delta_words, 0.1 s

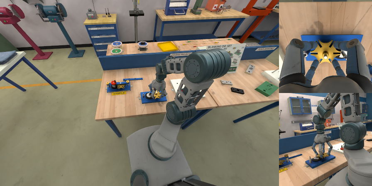R 143 629 465, 0 100 0, -78 0 63, 73, tips 0 -46 156, 46 0 156, 0 46 157, -46 0 156. Base. Camera 684, 0 80 60, 100 0 0

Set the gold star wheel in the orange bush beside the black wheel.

R down 4 close 15t500526492i461500485m500461485r539500485 B500500500
